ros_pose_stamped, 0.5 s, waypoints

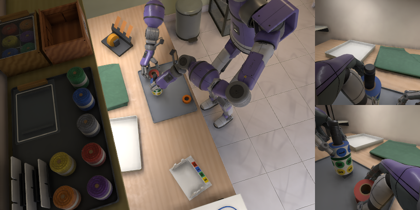R 481 -125 29, -10 54 -84, 99 17 0, 55, tips 16 11 124, 24 81 125, 6 81 125, -10 40 64. L 519 -13 118, 19 -50 -84, -94 -34 -1, 54, tips 15 -11 124, 24 -80 126, 6 -80 126, -10 -43 56. Base. Camera 801 662 1265, -17 -43 -89, -87 50 -7
right_pose: {position: {x: 0.4806, y: -0.1254, z: 0.0294}, orientation: {x: -0.617, y: -0.733, z: -0.184, w: 0.220}}
right_gripper: {position: 0.0548}
right_thumb: {thumb_x: 0.0160, thumb_y: 0.0115, thumb_z: 0.1242}
right_index: {index_x: 0.0237, index_y: 0.0811, index_z: 0.1255}
right_middle: {middle_x: 0.0063, middle_y: 0.0814, middle_z: 0.1249}
right_ring: {ring_x: -0.0102, ring_y: 0.0399, ring_z: 0.0644}
left_pose: {position: {x: 0.5188, y: -0.0128, z: 0.1181}, orientation: {x: 0.786, y: -0.552, z: 0.231, w: 0.155}}
left_gripper: {position: 0.0543}
left_thumb: {thumb_x: 0.0150, thumb_y: -0.0111, thumb_z: 0.1242}
left_index: {index_x: 0.0237, index_y: -0.0804, index_z: 0.1257}
left_middle: {middle_x: 0.0063, middle_y: -0.0805, middle_z: 0.1256}
left_ring: {ring_x: -0.0099, ring_y: -0.0428, ring_z: 0.0559}
base: {forward: 0.0000, left: 0.0000, turn_left: 0.000}

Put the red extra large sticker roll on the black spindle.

right_pose: {position: {x: 0.4803, y: -0.1259, z: 0.0273}, orientation: {x: -0.617, y: -0.733, z: -0.182, w: 0.220}}
right_gripper: {position: 0.0391}
right_thumb: {thumb_x: 0.0159, thumb_y: 0.0255, thumb_z: 0.1232}
right_index: {index_x: 0.0237, index_y: 0.0751, index_z: 0.1245}
right_middle: {middle_x: 0.0063, middle_y: 0.0744, middle_z: 0.1239}
right_ring: {ring_x: -0.0102, ring_y: 0.0410, ring_z: 0.0585}
left_pose: {position: {x: 0.5189, y: -0.0131, z: 0.1087}, orientation: {x: 0.786, y: -0.552, z: 0.232, w: 0.155}}
left_gripper: {position: 0.0614}
left_thumb: {thumb_x: 0.0150, thumb_y: -0.0073, thumb_z: 0.1242}
left_index: {index_x: 0.0237, index_y: -0.0848, index_z: 0.1257}
left_middle: {middle_x: 0.0063, middle_y: -0.0847, middle_z: 0.1257}
left_ring: {ring_x: -0.0099, ring_y: -0.0424, ring_z: 0.0562}
